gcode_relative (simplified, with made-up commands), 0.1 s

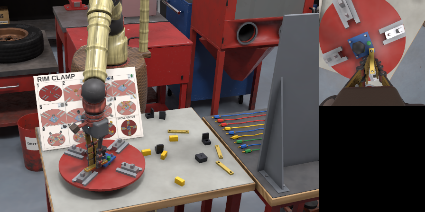R 702 -266 98, 0 0 -100, 93 36 0, 15. Base. Camera 2006 -618 1041, -81 36 -47, 39 92 4

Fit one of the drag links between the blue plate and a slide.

G91 G1 X0.0 Y0.0 Z0.0 A0.0 B0.0 C0.0 S7.6
